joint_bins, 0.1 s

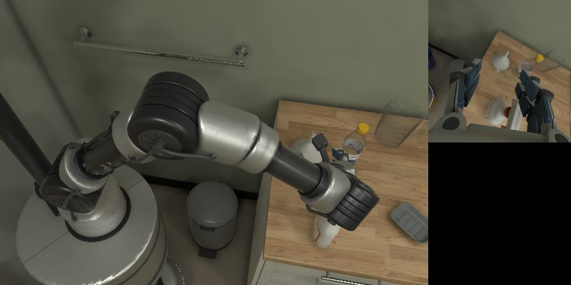R joints 54 35 88 50 72 49, 481 -297 343, 55 49 -68, 76 -64 15, 72. Torso joints 221. Camera 0 -473 1069, 38 43 -82, 75 -66 0

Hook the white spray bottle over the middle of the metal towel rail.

124 128 121 115 125 144 152 128
